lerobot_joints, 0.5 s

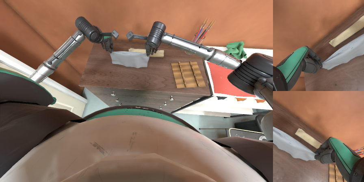R joints 65 25 -80 99 30 -79 73, 504 6 293, 1 0 -100, 100 3 1, 0, tips 15 39 125, 21 52 126, 4 50 125, -12 47 122, -28 49 110. L joints 23 47 -29 113 31 -75 39, 496 238 291, -1 0 -100, -100 -3 1, 0, tips 15 -39 124, 22 -53 126, 4 -51 125, -12 -47 122, -27 -49 109. Torso joints 355. Base. Head 9 66. Camera 72 9 720, 38 6 -92, 15 -99 0
{"right_j1.pos": 65.2, "right_j2.pos": 24.6, "right_j3.pos": -80.4, "right_j4.pos": 98.6, "right_j5.pos": 30.5, "right_j6.pos": -79.1, "right_j7.pos": 72.9, "right_grip.pos": 0, "right_thumb_x.pos": 14.8, "right_thumb_y.pos": 38.6, "right_thumb_z.pos": 125.2, "right_index_x.pos": 20.5, "right_index_y.pos": 51.6, "right_index_z.pos": 126.0, "right_middle_x.pos": 4.2, "right_middle_y.pos": 50.2, "right_middle_z.pos": 125.2, "right_ring_x.pos": -12.2, "right_ring_y.pos": 46.6, "right_ring_z.pos": 121.7, "right_little_x.pos": -28.0, "right_little_y.pos": 49.1, "right_little_z.pos": 109.5, "left_j1.pos": 23.4, "left_j2.pos": 47.1, "left_j3.pos": -28.7, "left_j4.pos": 112.6, "left_j5.pos": 30.6, "left_j6.pos": -74.9, "left_j7.pos": 38.7, "left_grip.pos": 0, "left_thumb_x.pos": 15.4, "left_thumb_y.pos": -38.7, "left_thumb_z.pos": 124.4, "left_index_x.pos": 21.9, "left_index_y.pos": -52.5, "left_index_z.pos": 126.2, "left_middle_x.pos": 4.2, "left_middle_y.pos": -50.6, "left_middle_z.pos": 125.1, "left_ring_x.pos": -12.4, "left_ring_y.pos": -46.9, "left_ring_z.pos": 121.7, "left_little_x.pos": -27.5, "left_little_y.pos": -49.0, "left_little_z.pos": 109.4, "t1.pos": 355.1, "forward.pos": 0.0, "left.pos": 0.0, "turn_left.pos": 0.0, "pan.pos": 8.6, "tilt.pos": 65.8}

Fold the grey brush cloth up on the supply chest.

{"right_j1.pos": 62.1, "right_j2.pos": 26.8, "right_j3.pos": -83.3, "right_j4.pos": 103.4, "right_j5.pos": 23.9, "right_j6.pos": -78.6, "right_j7.pos": 77.4, "right_grip.pos": 0, "right_thumb_x.pos": 15.8, "right_thumb_y.pos": 53.2, "right_thumb_z.pos": 120.4, "right_index_x.pos": 20.0, "right_index_y.pos": 44.5, "right_index_z.pos": 123.6, "right_middle_x.pos": 4.6, "right_middle_y.pos": 48.0, "right_middle_z.pos": 123.8, "right_ring_x.pos": -12.2, "right_ring_y.pos": 46.5, "right_ring_z.pos": 121.7, "right_little_x.pos": -27.8, "right_little_y.pos": 49.8, "right_little_z.pos": 109.5, "left_j1.pos": 15.9, "left_j2.pos": 49.6, "left_j3.pos": -28.3, "left_j4.pos": 117.2, "left_j5.pos": 25.0, "left_j6.pos": -70.4, "left_j7.pos": 43.3, "left_grip.pos": 0, "left_thumb_x.pos": 15.7, "left_thumb_y.pos": -50.5, "left_thumb_z.pos": 120.4, "left_index_x.pos": 20.0, "left_index_y.pos": -43.9, "left_index_z.pos": 122.7, "left_middle_x.pos": 3.8, "left_middle_y.pos": -49.1, "left_middle_z.pos": 124.0, "left_ring_x.pos": -12.4, "left_ring_y.pos": -47.4, "left_ring_z.pos": 121.7, "left_little_x.pos": -27.1, "left_little_y.pos": -49.3, "left_little_z.pos": 109.3, "t1.pos": 355.5, "forward.pos": 0.0, "left.pos": 0.2, "turn_left.pos": 0.0, "pan.pos": 8.5, "tilt.pos": 65.7}
